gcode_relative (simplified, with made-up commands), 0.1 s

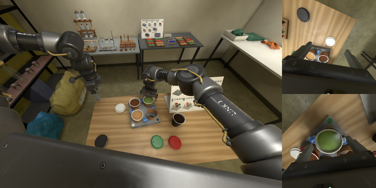R 570 19 123, 0 0 -100, -15 -99 0, 108. L 450 330 312, 0 0 -100, 93 36 0, 108. Base. Camera 124 12 772, 60 9 -80, 15 -99 0

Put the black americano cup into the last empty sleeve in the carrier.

T1 G91 G1 X-5.0 Y-9.4 Z18.6
